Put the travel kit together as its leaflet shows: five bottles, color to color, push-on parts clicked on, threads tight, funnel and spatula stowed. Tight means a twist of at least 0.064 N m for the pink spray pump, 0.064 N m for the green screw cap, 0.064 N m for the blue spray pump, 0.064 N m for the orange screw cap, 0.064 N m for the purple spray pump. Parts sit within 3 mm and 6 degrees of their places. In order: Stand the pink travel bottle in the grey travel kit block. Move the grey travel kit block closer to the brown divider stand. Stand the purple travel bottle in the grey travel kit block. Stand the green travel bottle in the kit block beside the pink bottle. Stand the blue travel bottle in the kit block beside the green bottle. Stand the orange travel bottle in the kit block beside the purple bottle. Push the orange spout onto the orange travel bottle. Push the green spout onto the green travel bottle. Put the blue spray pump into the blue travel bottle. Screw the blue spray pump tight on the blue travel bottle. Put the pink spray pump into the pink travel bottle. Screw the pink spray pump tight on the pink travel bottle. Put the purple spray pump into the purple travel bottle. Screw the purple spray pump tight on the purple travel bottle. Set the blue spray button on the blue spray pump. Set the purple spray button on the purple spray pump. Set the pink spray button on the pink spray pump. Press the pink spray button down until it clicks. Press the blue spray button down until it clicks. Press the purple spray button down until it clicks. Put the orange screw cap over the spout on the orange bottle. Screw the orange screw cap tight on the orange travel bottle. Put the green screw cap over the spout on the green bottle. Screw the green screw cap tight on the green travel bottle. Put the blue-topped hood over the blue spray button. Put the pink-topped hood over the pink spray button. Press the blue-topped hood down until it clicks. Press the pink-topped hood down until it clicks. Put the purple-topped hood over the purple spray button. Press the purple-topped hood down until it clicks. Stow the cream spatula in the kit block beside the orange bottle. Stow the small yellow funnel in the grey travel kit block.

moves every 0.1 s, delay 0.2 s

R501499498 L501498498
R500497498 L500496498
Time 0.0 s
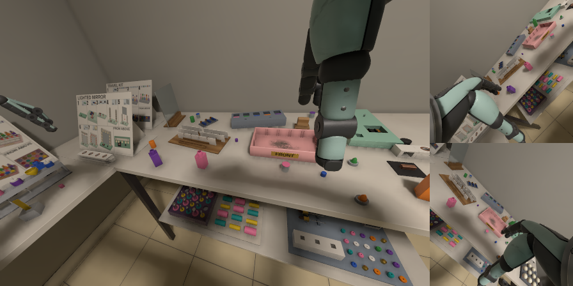C534 R524514277500600500538500593081t513490603i518589604m503590605e584492237 L414521301500600500462500407080t513510603i518411604m503410605e371533247 E524515

R500492497e499490493 L500492497e499492497
R500487497501500500500e499481487 L500487497501500500500e498485493
R500482495e498477487 L500482495e497480492
R500480496e498475488 L500480496e497476493
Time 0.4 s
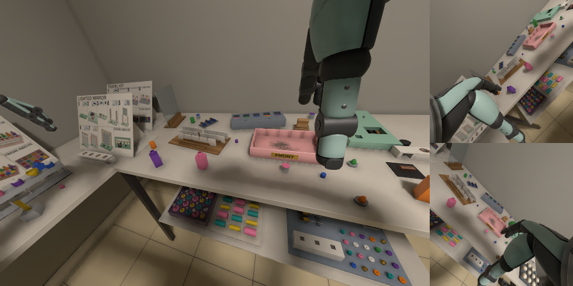C534 R525514279500600500538500593081t513490603i518589604m503590605e584490235 L414521303500600500462500407080t513510603i518411604m503410605e372533247 E524515

R500477498e497472487 L500476498e497473494
R501474499e496471487 L501473499e498471496
R501474499501500500500e496472488 L501473499501500500500e499472497
R501475499e496474489 L501475498e498474497
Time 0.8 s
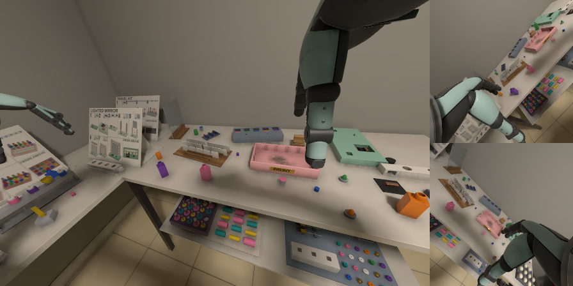C531 R527517284500600500538500592081t513490603i518589604m503590605e586493236 L417524309500600501462501408080t513510603i518411604m503410605e373536252 E524515

R501478499e496476492 L501477498e498476497
R501479499e497477493 L501478499e498476497
R501479499e496477493 L501478499e498476497
R501480499e496478493 L501480499e498477497
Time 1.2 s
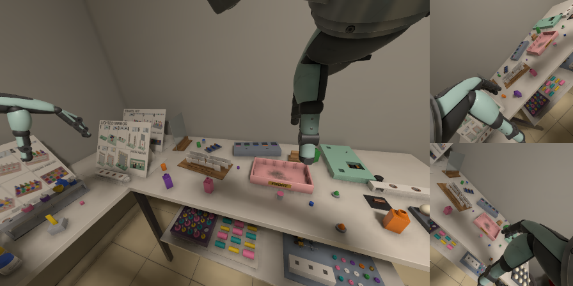C527 R530520291500600501539499592081t513490603i518589604m503590605e587494237 L420527317500600501461501408080t513510603i518411604m503410605e376537258 E524515

R501479498e496478493 L500479499e499478498
R501480498500500500500e496479494 L501479498e499478498
R501481499e496479495 L501480498500500500500e499478497
R501479499e496479495 L501479499e499478498
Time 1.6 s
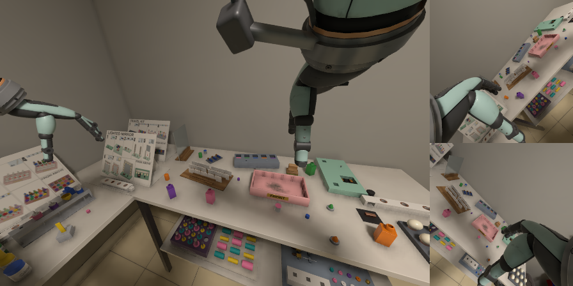C525 R533522297500600501539499592081t513490603i518589604m503590605e589495239 L423530324500600501461501408080t513510603i518411604m503410605e378538264 E524515

R501479499e496479495 L501479499e499478498
R501481499e497480495 L501480499e499479497
R501481499e496480495 L501479499e499479498
R501481499e496480496 L501480499e499479498
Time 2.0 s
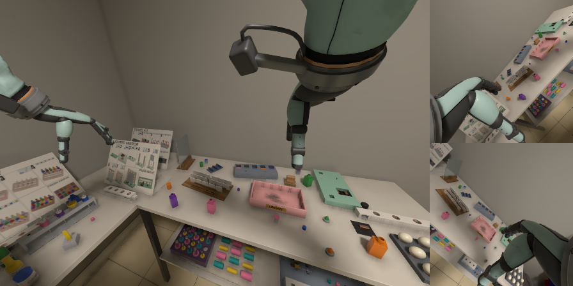C522 R536525303500600501540499592081t513490603i518589604m503590605e589496242 L426532329500600501460501408080t513510603i518411604m503410605e380539269 E524515

R501480499500500500500e496479496 L501480499e499479498
R501480499e496479496 L501480499e499478498
R501480499e496479496 L501479499500500500500e500478498
R501479499e496479496 L501479499e500478499
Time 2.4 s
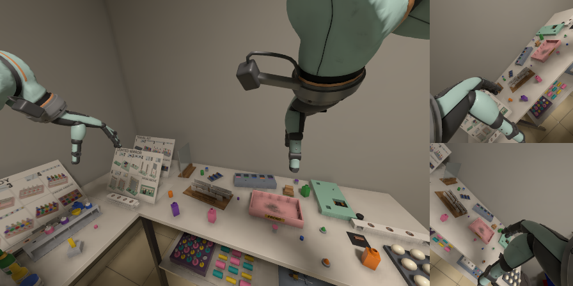C520 R538526308500600501540499592081t513490603i518589604m503590605e590497244 L428534335500600501460501408080t513510603i518411604m503410605e381540273 E524515

R501479499e496479496 L501478499e500478499
R501480499e497479496 L501479499e500479499
R501481499e497479496 L501480499e500479499
R501482499e497480497 L501482499e499480499
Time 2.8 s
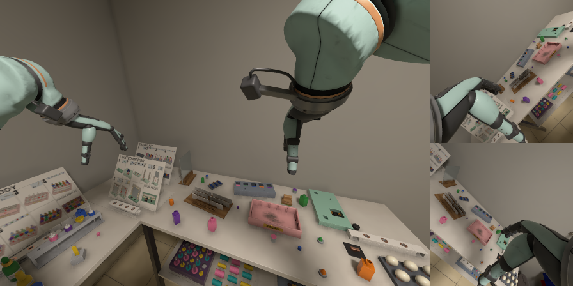C519 R540528313500600501540499592081t513490603i518589604m503590605e590497246 L430535339500600500460500408080t513510603i518411604m503410605e383540276 E524515

R502485499499500500500e498481498 L501485499e498482498
R501490499e499485499 L501489499500500500500e499487499
R501495499e499493499 Le500495501
R501499499e499499499 L501498499
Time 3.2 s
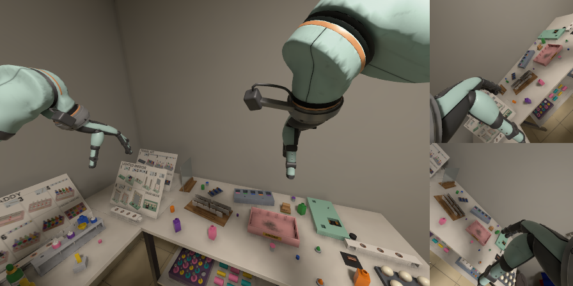C517 R542531316500600500540500592081t513490603i518589604m503590605e590498247 L432538343500600500460501408080t513510603i518411604m503410605e384540279 E524515

hold
hold
hold
hold
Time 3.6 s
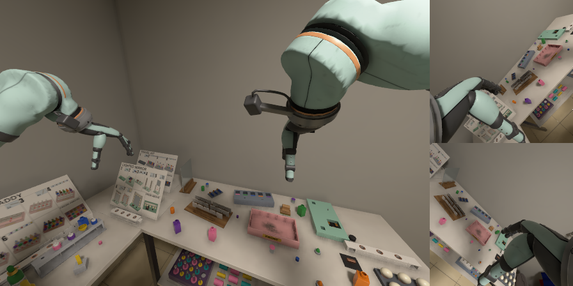C517 R542532317500600499540500592081t513490603i518589604m503590605e590497247 L432539343500600500460500408080t513510603i518411604m503410605e384540279 E524515

E509506
E533521
E566542
R501498499 E598562
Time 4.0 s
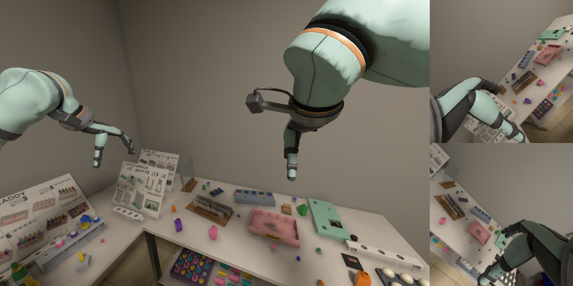C518 R544531316500600500542500591081t513490603i518589604m503590605e591497246 L435538345500600500458500409080t513510603i518411604m503410605e385540282 E525516

E621576
L500498498500500501500 E629582
E623578
L500497497500500500500 E601564
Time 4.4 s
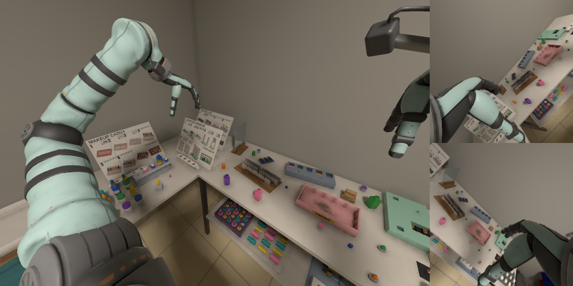C535 R583524288500600499580500560081t513490603i518589604m503590605e590490204 L500531366500600500420500440080t513510603i518411604m503410605e427533334 E553534

R499498498501500500500 E568543
R499498498
hold
hold
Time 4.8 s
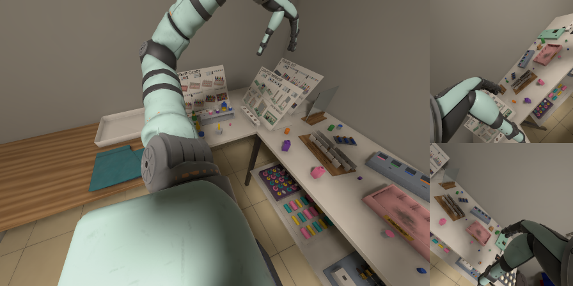C547 R598520261500600500596500529081t513490603i518589604m503590605e577485179 L548527362500600500404500471080t513510603i518411604m503410605e469528357 E573547

hold
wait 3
E492500
E471499
E441498
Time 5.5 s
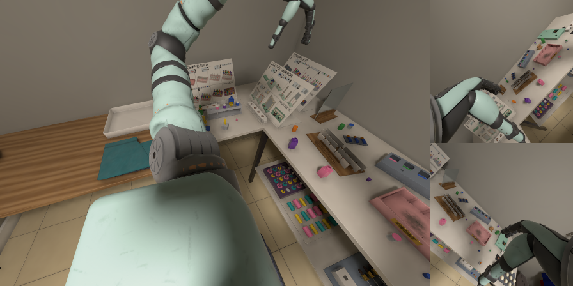C548 R599519258500600500597500526081t513490603i518589604m503590605e575485177 L552526360500600500403500474080t513510603i518411604m503410605e472528358 E575548

E409496
E381495
E361494
E351494
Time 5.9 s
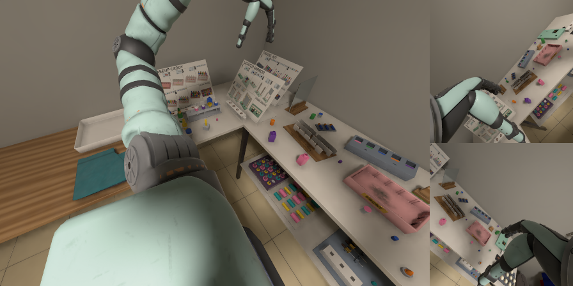C548 R591519277500600500589500546081t513490603i518589604m503590605e585485193 L523526367500600500411500454080t513510603i518411604m503410605e446528348 E563548

E352494
L500498498 E363495
E384496
E413497
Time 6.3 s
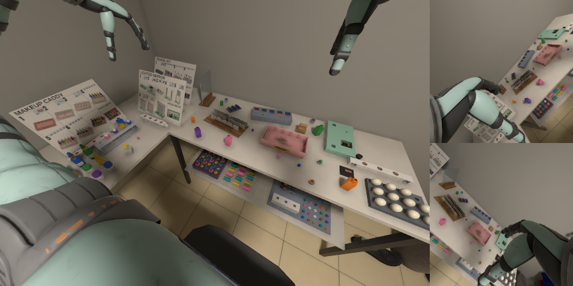C548 R540519322500600500538500593081t513490603i518589604m503590605e590485254 L430527346500600500462500407080t513510603i518411604m503410605e383528281 E522546

E448498
hold
hold
hold
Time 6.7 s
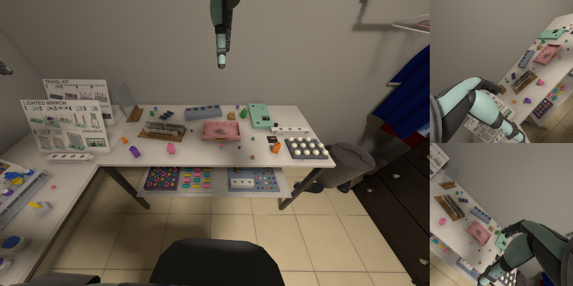C547 R506519328500600500503500600081t513490603i518589604m503590605e577485282 L394527313500600500497500400080t513510603i518411604m503410605e373528236 E502545

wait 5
Li501500500
Li502500500m501500500
Lm502500500
hold
hold
hold
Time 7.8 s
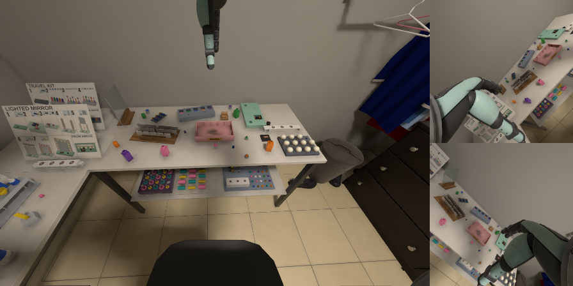C547 R503519328500600500500500600081t513490603i519589604m504590605e575485284 L391527309500600500500500400080t513510603i520411604m505410605e373528232 E500545

hold
hold
hold
Ri501500500
Ri502500500m501500500
Rm502500500
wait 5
B503499505
B508497514
B513496525
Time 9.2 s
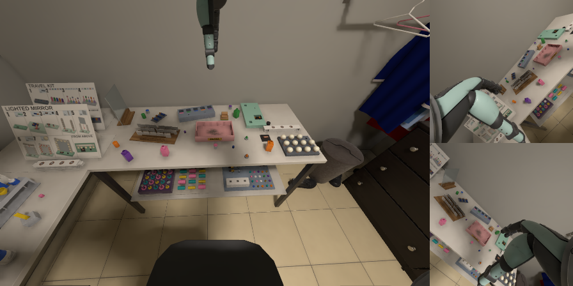C547 R503519328500600500500500600081t513490603i520589604m505590605e575485284 L391527309500600500500500400080t513510603i520411604m505410605e373528232 E500545

B519494536
B525493545
B530492553
B533491561
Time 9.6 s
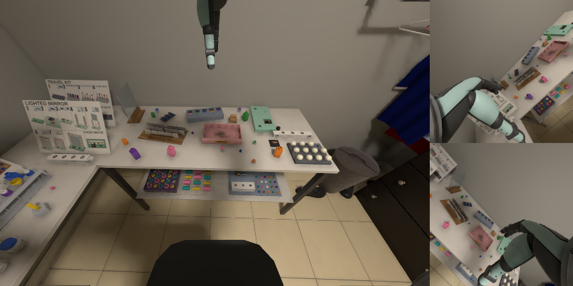C547 R503519329500600500500500600081t513490603i520589604m505590605e576485283 L392527309500600500500500400080t513510603i520411604m505410605e373528234 E500545

B537490567
B540489572
B541489575
B542489576
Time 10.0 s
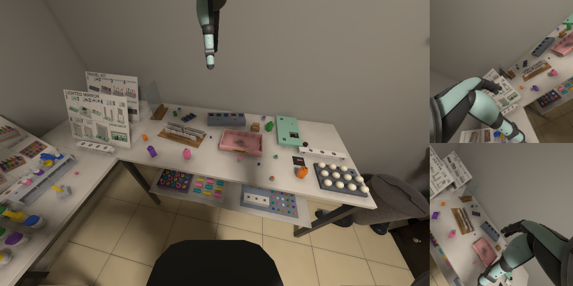C547 R503519328500600500500500600081t513490603i520589604m505590605e575485280 L391527309500600500500500400080t513510603i520411604m505410605e372528234 E500545

B542489576
B541489575
B539489572
B537490567
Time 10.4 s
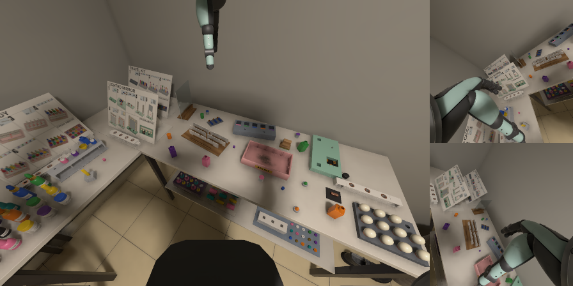C547 R503520328500600500500500600081t513490603i520589604m505590605e574485284 L391527309500600500500500400080t513510603i520411604m505410605e372528232 E500545

B534491561
B530492554
B524493546
B519494536
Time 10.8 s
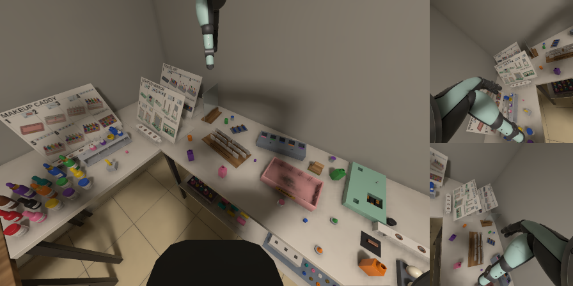C547 R503520328500600500500500600081t513490603i520589604m505590605e575485280 L391527309500600500500500400080t513510603i520411604m505410605e372528232 E500545

B514496526
B508498515
B503499505
hold
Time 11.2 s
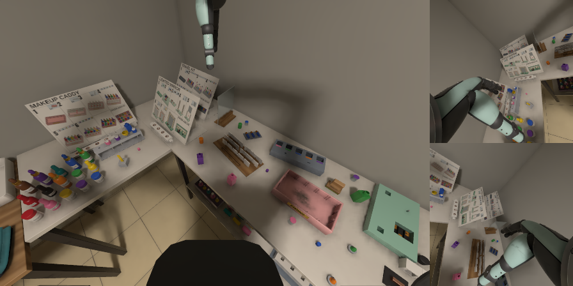C547 R503520328500600500500500600081t513490603i520589604m505590605e575485282 L391527309500600500500500400080t513510603i520411604m505410605e372528231 E500545

hold
hold
hold
hold
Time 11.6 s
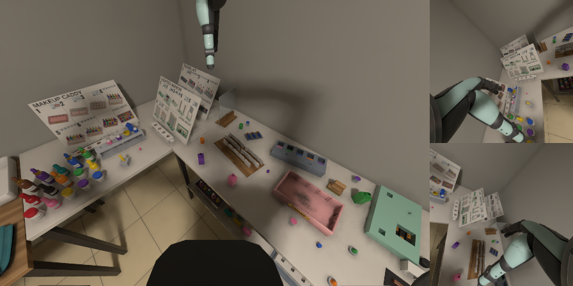C547 R503519328500600500500500600081t513490603i520589604m505590605e575485284 L391527309500600500500500400080t513510603i520411604m505410605e373528232 E500545

hold
hold
hold
L507505495502502499500t500497501i500507501m500504500
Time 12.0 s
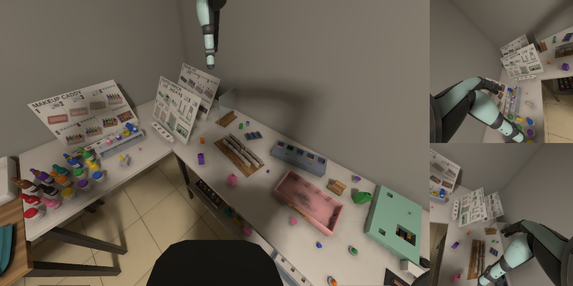C547 R503520328500600500500500600081t513490603i520589604m505590605e575485284 L391527309500600500500500400080t513510603i520411604m505410605e373528232 E500545

L513514492503504497500t500491501i500512501m500509500
L518522488504506496500t500489501i500514501m500512500
L522528485506507495500t500488500i500512500m500512500
L525532484507508494500t500489500i500504500m500511500
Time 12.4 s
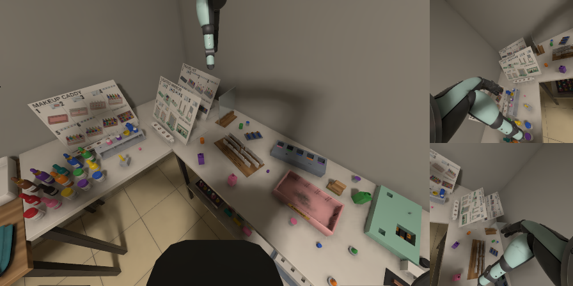C547 R503519328500600500500500600081t513490603i520589604m505590605e575485284 L395531307503600503496503400074t513505605i520420605m505416605e372531229 E500545

L526534484507509493500t500496500i500504500m500505500
L527534484506510493500t500498500i500501500m500501500
L527534486506510493500t500486499i500508499m500505499
L525534498504512495500t500498500i500501500m500502500
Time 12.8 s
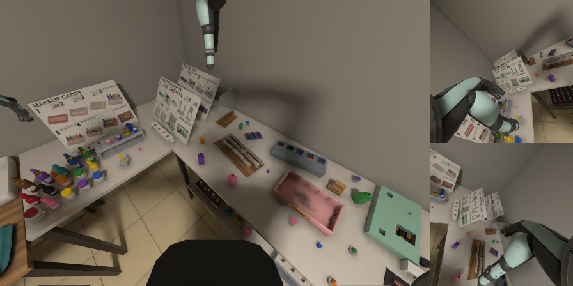C547 R503519328500600500500500600081t513490603i520589604m505590605e575485284 L408548300514598513482516403054t513495605i520429606m505427605e371551219 E500545

L523533513502515497500t500488499i500505500m500507499
L520530525500516498500t500505500i500497500m500499500
L517528532499516499500t500504500
L516527535499517500500
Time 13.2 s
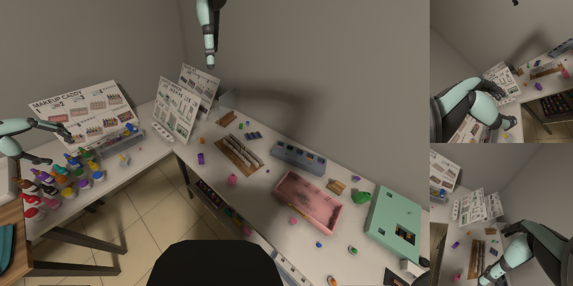C547 R503519328500600500500500600081t513490603i520589604m505590605e575485284 L418563305522597513463521409040t513486604i520433605m505432605e371561221 E500545

L517527533499516500500
L523525527500513501500e500494536
L530523519500510503500e501497533
L537521510501507503500
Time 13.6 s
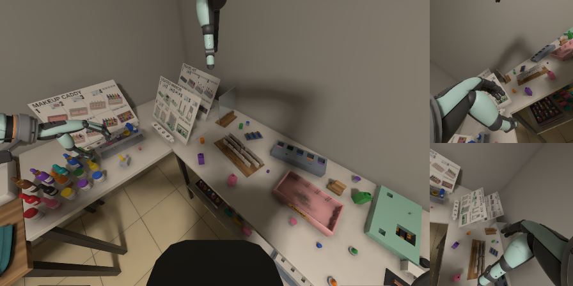C547 R503520328500600500500500600081t513490603i520589604m505590605e575485284 L425575318525597506445519419049t513491604i520430605m505429605e370558232 E500545

L542518503501504504500
L544518500501503504500
L544518500501502504500e509518534
L544518500501502503500e513526536
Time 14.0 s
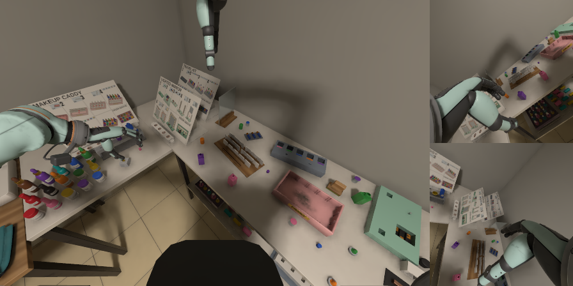C547 R503520328500600500500500600081t513490603i520589604m505590605e575485284 L444586322519598504435516425049t513491604i520430605m505429605e371558250 E500545

L544517500501502503500e518528538
L543517500501502504500e523528539
L544517500501503504500
L544518499501503504500
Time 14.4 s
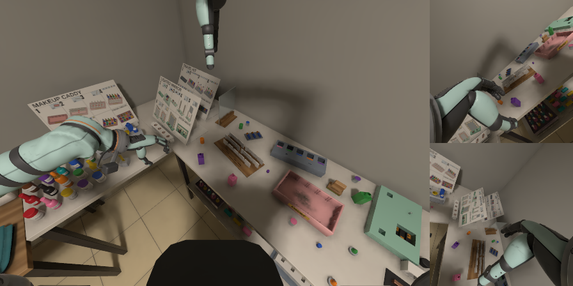C547 R503520328500600500500500600081t513490603i520589604m505590605e575485284 L463595322514599504432512428049t513491604i520430605m505429605e379569266 E500545

L544518499501502504500
L544518500500502503500
L543518501500503503500
L540521504501502503500
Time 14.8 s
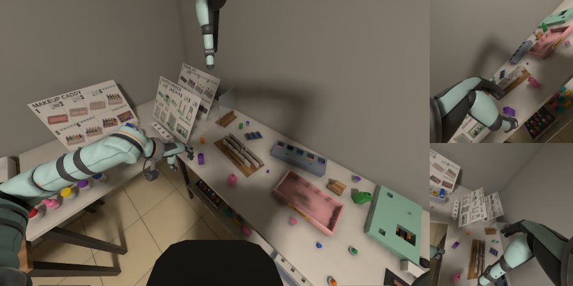C547 R503520328500600500500500600081t513490603i520589604m505590605e575485284 L479603322508600505429509430049t513491604i520430605m505429605e390578278 E500545

L538524507500501502500e538524515
L536526509499500502500
L535527511
L535528512499500501500
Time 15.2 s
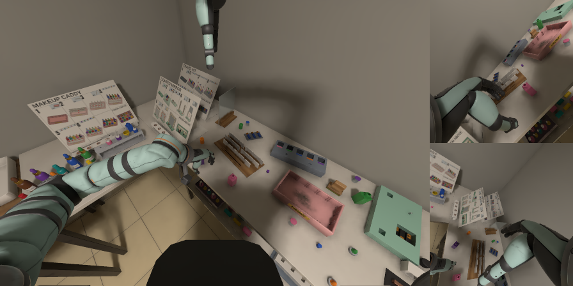C547 R503520328500600500500500600081t513490603i520589604m505590605e574485283 L497613325504600503427505432049t513491604i520430605m505429605e406587289 E500545

L534528512
L534528512499500501500
L533528512
L531526512500500501500
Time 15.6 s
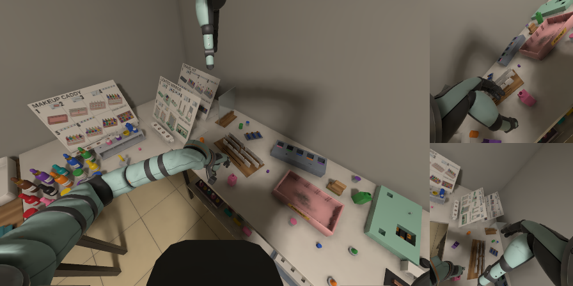C547 R503520328500600500500500600081t513490603i520589604m505590605e574485283 L514628331501600501426502432049t513491604i520430605m505429605e427595293 E500545

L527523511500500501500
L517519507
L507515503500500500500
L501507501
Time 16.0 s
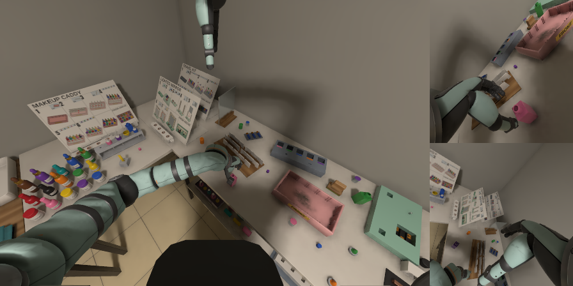C547 R503520328500600500500500600081t513490603i520589604m505590605e574485283 L525638335499600500426500432049t513491604i520430605m505429605e438597294 E500545

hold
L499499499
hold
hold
